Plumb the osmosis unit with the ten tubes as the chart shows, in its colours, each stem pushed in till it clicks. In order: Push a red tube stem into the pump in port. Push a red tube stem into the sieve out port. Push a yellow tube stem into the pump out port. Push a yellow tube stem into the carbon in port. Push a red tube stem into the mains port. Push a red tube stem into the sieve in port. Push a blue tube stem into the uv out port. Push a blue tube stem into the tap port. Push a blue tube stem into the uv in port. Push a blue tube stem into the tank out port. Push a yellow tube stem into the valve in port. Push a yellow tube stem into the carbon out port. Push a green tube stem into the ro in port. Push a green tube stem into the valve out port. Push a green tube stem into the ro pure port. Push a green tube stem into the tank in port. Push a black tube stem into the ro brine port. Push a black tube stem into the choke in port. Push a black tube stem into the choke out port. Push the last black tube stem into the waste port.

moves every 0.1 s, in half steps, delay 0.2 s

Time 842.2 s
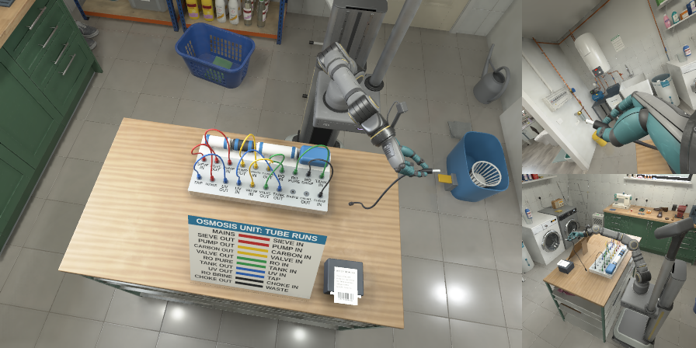C563 R607679347592524468467500406002t513530604i513551605m506538553e566696460

R498500499
R496500499
hold
hold
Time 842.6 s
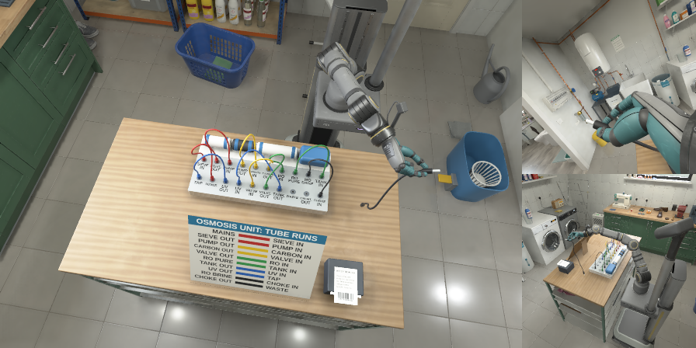C563 R607679347592524468467500406002t513530604i513551605m506538553e566696460

hold
hold
hold
hold
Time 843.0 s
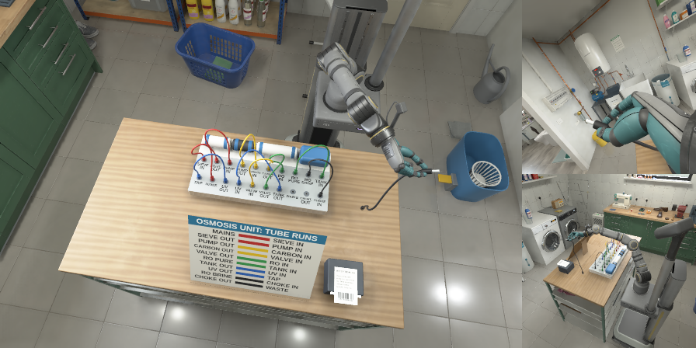C563 R607679346592524468467500406002t513530604i513551605m506538553e566696460

hold
hold
hold
hold
